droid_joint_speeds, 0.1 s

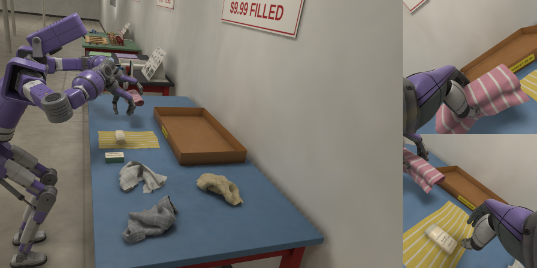R joints 108 72 -57 128 73 -81 50, 479 -232 172, -1 7 -100, 99 10 -1, 39, tips 15 20 124, 21 74 126, 4 74 125, -13 74 122. L joints 118 39 -77 116 41 -82 73, 588 70 162, 26 -5 -96, -96 5 -26, 49, tips 16 -14 124, 21 -79 125, 4 -78 125, -13 -78 122. Torso joints 326. Base. Camera 256 -1722 694, 37 85 -37, 93 -35 12

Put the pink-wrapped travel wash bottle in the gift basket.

[0.01, -0.02, 0.00, 0.02, -0.01, -0.03, 0.03, 0.59, 0.000, 0.000, 0.000, 0.000, 0.000, 0.000, 0.000, 0.000, 0.000, 0.000, 0.000, 0.000, 0.00, 0.03, 0.01, 0.03, 0.00, 0.01, 0.00, 0.64, 0.000, 0.000, 0.000, 0.000, 0.000, 0.000, 0.000, 0.000, 0.000, 0.000, 0.000, 0.000, 0.000, 0.030, -0.003, 0.00]
